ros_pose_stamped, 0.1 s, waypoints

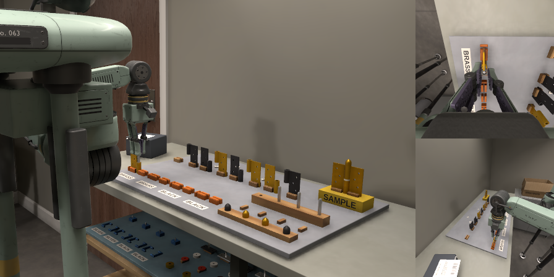R 598 273 96, 0 0 -100, 99 -10 0, 13. Base. Camera -294 -798 425, 74 64 -21, 66 -75 2
pose: {position: {x: 0.5979, y: 0.2731, z: 0.0955}, orientation: {x: -0.743, y: -0.670, z: -0.001, w: 0.000}}
gripper: {position: 0.0126}
base: {forward: 0.0000, left: 0.0000, turn_left: 0.000}

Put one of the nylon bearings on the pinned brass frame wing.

pose: {position: {x: 0.5981, y: 0.2732, z: 0.0851}, orientation: {x: -0.743, y: -0.669, z: 0.000, w: 0.000}}
gripper: {position: 0.0000}
base: {forward: 0.0001, left: 0.0000, turn_left: 0.000}
